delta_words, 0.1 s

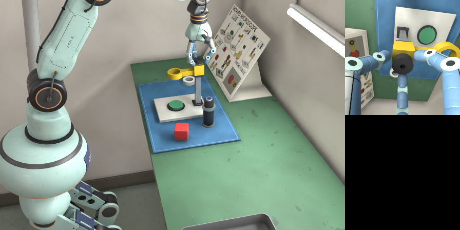R 76 630 1244, 0 100 1, -98 -1 22, 42, tips 0 -29 147, 25 14 147, -25 15 146. Base. Camera 852, -2 58 82, 100 3 0

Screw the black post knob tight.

R right 0 tipaway 0 open 1t500499500i500500500m500500500
